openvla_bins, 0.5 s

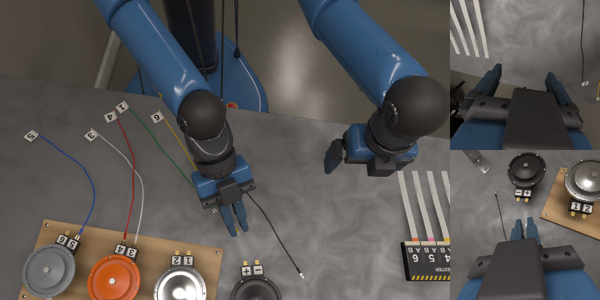R 21 135 721, 26 85 46, -93 35 -14, 12. L 234 27 698, 0 36 93, -100 -3 1, 94. Camera 775, 0 -36 -93

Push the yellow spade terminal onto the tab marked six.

129 138 152 109 135 123 32 128 128 128 128 128 128 255
